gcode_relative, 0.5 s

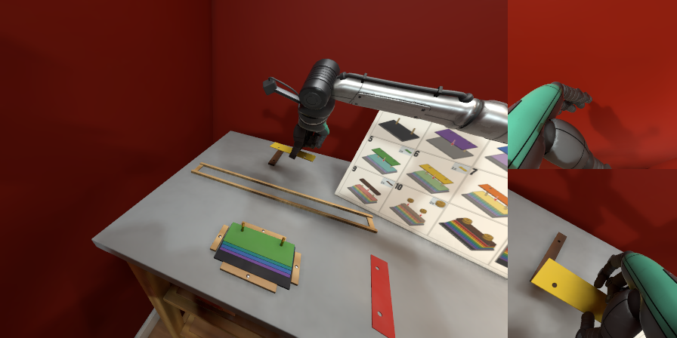R 609 -314 79, 3 2 -100, 65 -76 0, 22, tips 17 21 107, 17 71 108, 6 44 63, -10 42 56, -22 41 51. L 238 329 386, 80 -49 -36, -48 -87 10, 96, tips 15 12 123, 21 -106 124, 4 -106 125, -13 -107 122, -28 -104 102. Base. Head -20 14. Camera 257 -32 307, 75 -33 -57, -32 -94 13

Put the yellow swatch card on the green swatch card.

T1 G91 G1 X-36.2 Y40.9 Z16.1 A0.2 B0.5 C40.0 S6.4
